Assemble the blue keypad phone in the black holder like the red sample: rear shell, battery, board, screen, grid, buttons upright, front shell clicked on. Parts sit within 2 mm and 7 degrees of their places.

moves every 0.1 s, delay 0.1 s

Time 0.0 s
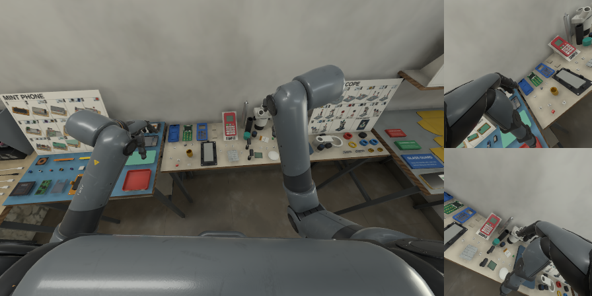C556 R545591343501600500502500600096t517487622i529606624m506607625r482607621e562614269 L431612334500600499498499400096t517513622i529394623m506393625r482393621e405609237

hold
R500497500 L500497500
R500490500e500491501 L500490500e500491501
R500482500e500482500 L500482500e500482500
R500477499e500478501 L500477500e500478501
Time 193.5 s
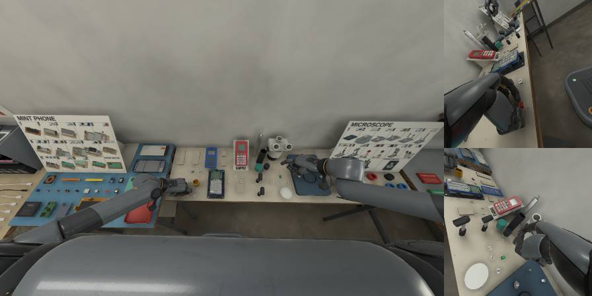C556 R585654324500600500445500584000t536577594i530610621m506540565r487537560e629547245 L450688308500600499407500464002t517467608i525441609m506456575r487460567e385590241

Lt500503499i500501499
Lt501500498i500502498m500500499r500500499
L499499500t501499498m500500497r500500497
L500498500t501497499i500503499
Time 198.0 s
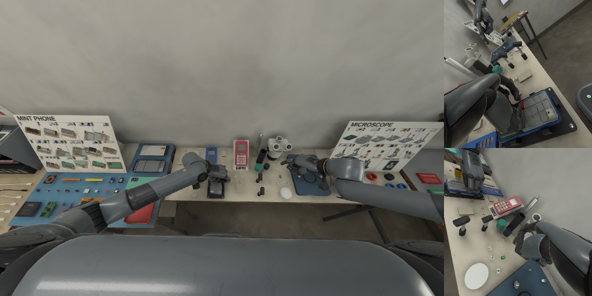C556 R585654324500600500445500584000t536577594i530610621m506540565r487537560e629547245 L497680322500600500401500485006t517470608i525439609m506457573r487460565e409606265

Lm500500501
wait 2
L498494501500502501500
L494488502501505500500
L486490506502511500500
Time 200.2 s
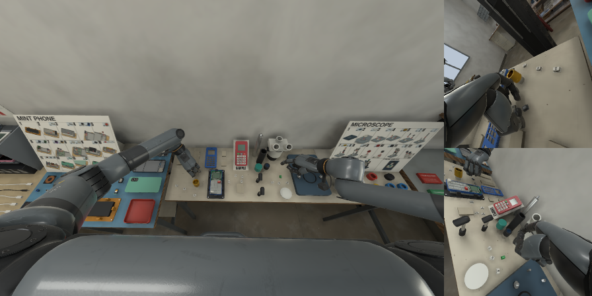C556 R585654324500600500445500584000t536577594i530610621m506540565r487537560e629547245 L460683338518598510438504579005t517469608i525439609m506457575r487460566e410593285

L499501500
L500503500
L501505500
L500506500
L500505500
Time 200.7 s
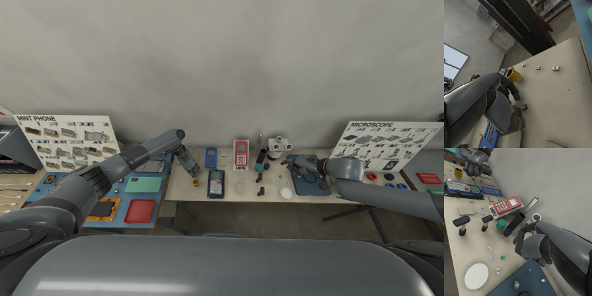C556 R585654324500600500445500584000t536577594i530610621m506540565r487537560e629547245 L460684339518598510438504579005t517469608i525439609m506457575r487460566e410594286

L500505500
L500506500
L500506500
L500505500
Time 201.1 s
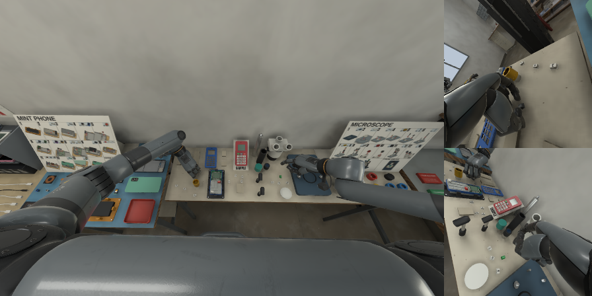C556 R585654324500600500445500584000t536577594i530610621m506540565r487537560e629547245 L460687339518598510438504579005t517469608i525439609m506457575r487460566e412595286

L500505500
L500505500
L500500500
hold
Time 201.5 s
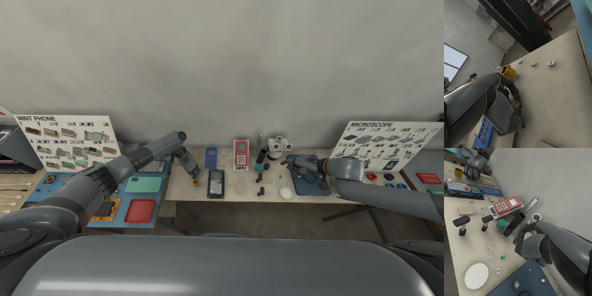C556 R585654324500600500445500584000t536577594i530610621m506540565r487537560e629547246 L460689339518598510438503579005t517469607i525439608m506457575r487460566e414595287

hold
hold
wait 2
L500499500
L500498500i500499501
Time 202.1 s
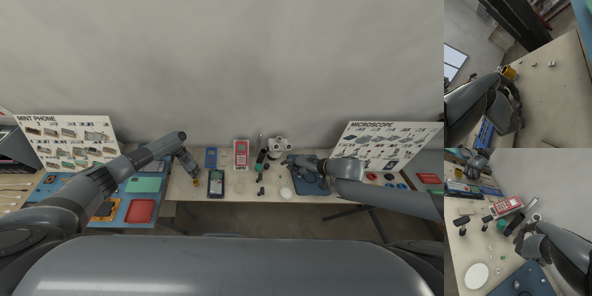C556 R585654324500600500445500584000t536577594i530610621m506540565r487537560e629547245 L460689339518598510438503579005t517469607i525439609m506457575r487460566e413595286

hold
L500499500
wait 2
L501500500i500500499
L502500500
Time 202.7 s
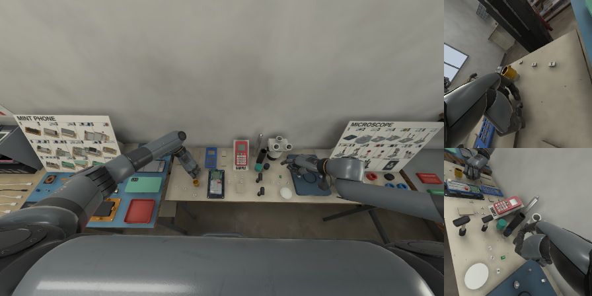C556 R585654324500600500445500584000t536577594i530610621m506540565r487537560e629547245 L460688339518598510438503579005t517469608i525438609m506457575r487460566e413595286

L502500500
hold
hold
hold
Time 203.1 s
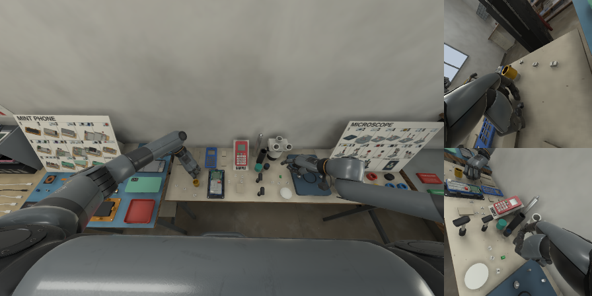C556 R585654324500600500445500584000t536577594i530610621m506540565r487537560e629547245 L460688339518598510438503579005t517469608i525438609m506457575r487460566e413595286

Lt500495500i499504500
hold
Li499504500
Lt500497500i499505500
Lt500498500
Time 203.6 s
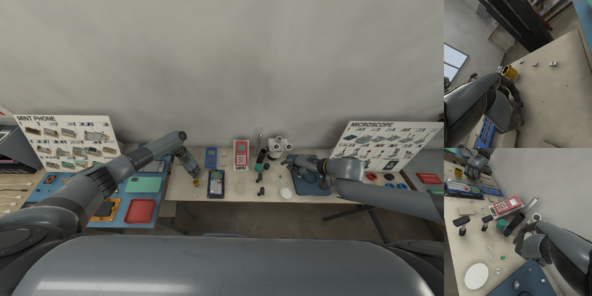C556 R585654324500600500445500584000t536577594i530610621m506540565r487537560e629547245 L461688339518598510438503579000t517464608i525442609m506457575r487460566e413595286

Lt500497500i499505500
Lt501500499i500501499
L500500500t501499498i500502498m500500497r500500498
Lr500500497
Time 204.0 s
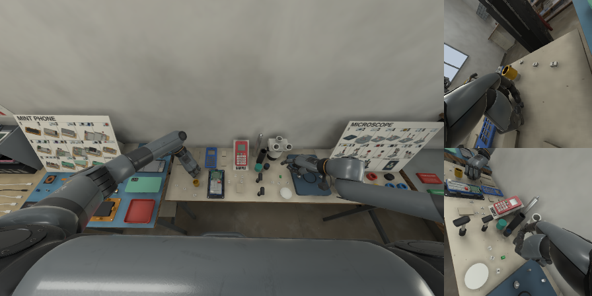C556 R585654324500600500445500584000t536577594i530610621m506540565r487537560e629547245 L460688339518598510438503579000t517464608i525445609m506457575r487460566e413595286

Lt501496499i500503499m500500497
Lm500500497r500500497
Lm500500497r500500497
Lm500500497
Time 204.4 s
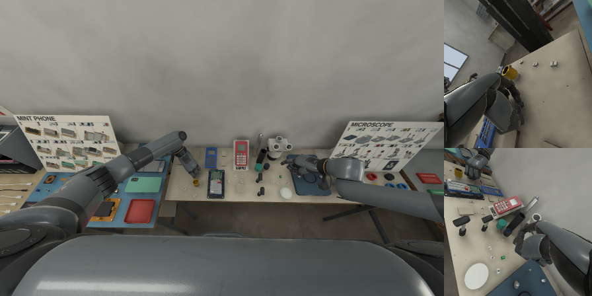C556 R585654324500600500445500584000t536577594i530610621m506540565r487537560e629547245 L461688339518598510438503579000t517464608i525445609m506456571r487460563e413595286

L500500500m500500497r500499498
L500499500
L500498500
L500496500
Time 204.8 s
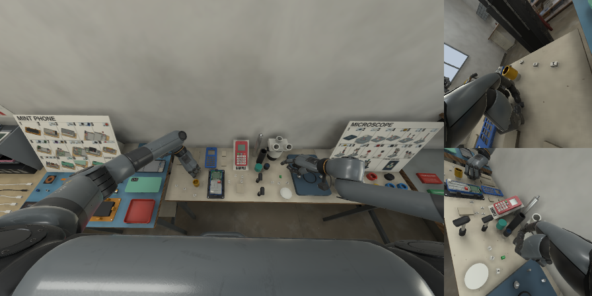C556 R585654324500600500445500584000t536577594i530610621m506540565r487537560e629547245 L461688339518598510438503579000t517464608i525445609m506456567r487459560e413595286

L500493500
L500490499
L503484497500502500500
L509475494500504500500
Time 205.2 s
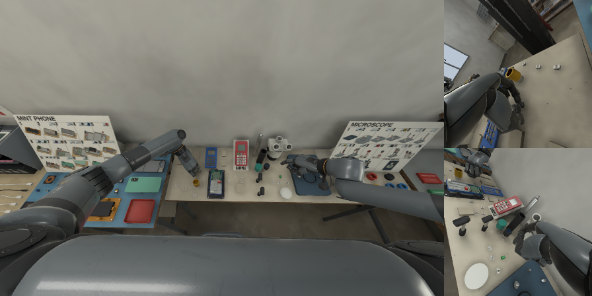C556 R585654324500600500445500584000t536577594i530610621m506540565r487537560e629547245 L461684338518598510438503579000t517463608i525445609m506456567r487459560e411594286

L519475490500508500500
L529483485500513500500
L535492481500516500500
L537497481500516499500
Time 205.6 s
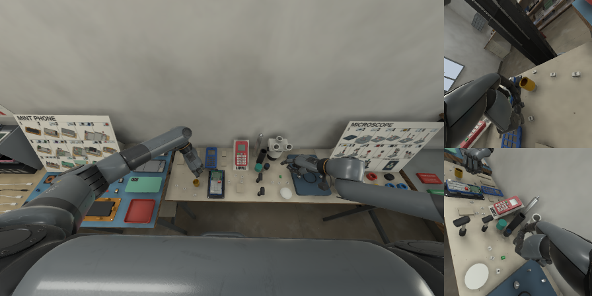C556 R585654324500600500445500584000t536577594i530610621m506540565r487537560e629547245 L469676334519598508448503586000t517463608i525445609m506456567r487459560e409593286

L537500481500516499500
L536500480500516500500
L533500481500515500500e521502511
L528500485500513500500
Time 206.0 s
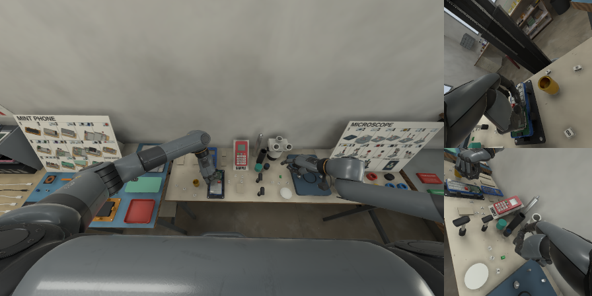C556 R585654324500600500445500584000t536577594i530610621m506540565r487537560e629547245 L487675324521598502474503596000t517464608i525445609m506456567r487459560e417595289

L520503489500509500500
L510507494500504500500
L503507498
hold
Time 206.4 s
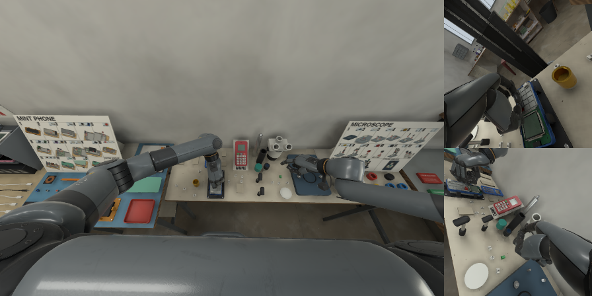C556 R585654324500600500445500584000t536577594i530610621m506540565r487537560e628547245 L494677320521598500485503599000t517464608i525445609m506456567r487459560e424596292

hold
L500500500
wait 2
L498501501499501501500
L498503502
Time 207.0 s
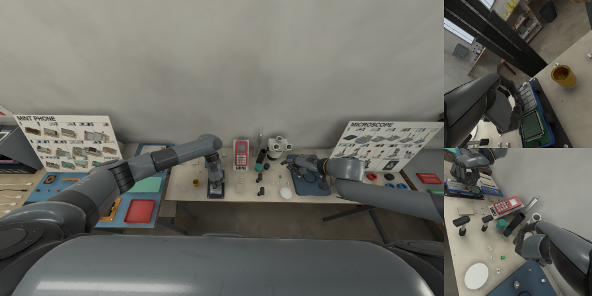C556 R585654324500600500445500584000t536577594i530610621m506540565r487537560e628547245 L494677320521598500485503599000t517464608i525445609m506456567r487459560e424596292

L499505501
L500505500
L500504500
L500503500
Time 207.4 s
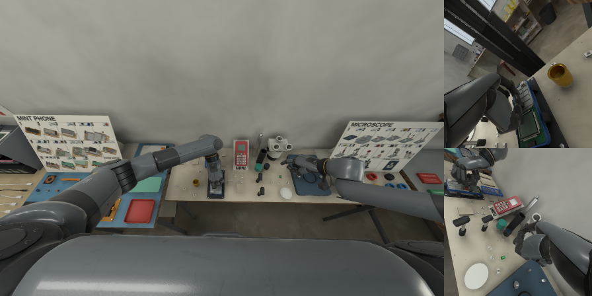C556 R585654324500600500445500584000t536577594i530610621m506540565r487537560e629547245 L493679321520598499485504599000t517464608i525445609m506456567r487459560e426596292

hold
hold
hold
Lt500499499i500502499
Lt500499500i500501500
